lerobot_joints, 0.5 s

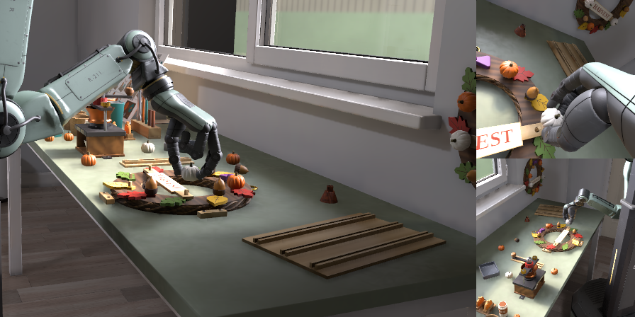R joints -69 -16 133 -33 -97 54, 285 258 91, 0 1 -100, 100 9 0, 30, tips 19 29 149, 31 78 150, 7 78 150, -13 52 67. Torso joints 647. Base. Camera 743 -936 380, -28 94 -20, 95 30 5
{"j1.pos": -69.4, "j2.pos": -16.4, "j3.pos": 133.3, "j4.pos": -32.9, "j5.pos": -97.2, "j6.pos": 54.5, "grip.pos": 26, "thumb_x.pos": 19.3, "thumb_y.pos": 28.7, "thumb_z.pos": 148.6, "index_x.pos": 31.1, "index_y.pos": 77.7, "index_z.pos": 150.1, "middle_x.pos": 7.4, "middle_y.pos": 78.1, "middle_z.pos": 149.9, "ring_x.pos": -13.3, "ring_y.pos": 51.6, "ring_z.pos": 67.2, "t1.pos": 646.5, "forward.pos": 0.0, "left.pos": 0.0, "turn_left.pos": 0.0}

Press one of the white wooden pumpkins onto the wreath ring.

{"j1.pos": -70.0, "j2.pos": -16.7, "j3.pos": 132.8, "j4.pos": -33.4, "j5.pos": -97.1, "j6.pos": 55.1, "grip.pos": 13, "thumb_x.pos": 20.5, "thumb_y.pos": 47.1, "thumb_z.pos": 144.4, "index_x.pos": 29.1, "index_y.pos": 68.4, "index_z.pos": 147.9, "middle_x.pos": 7.2, "middle_y.pos": 69.0, "middle_z.pos": 146.8, "ring_x.pos": -13.3, "ring_y.pos": 51.7, "ring_z.pos": 67.1, "t1.pos": 646.5, "forward.pos": 0.1, "left.pos": 0.0, "turn_left.pos": 0.0}
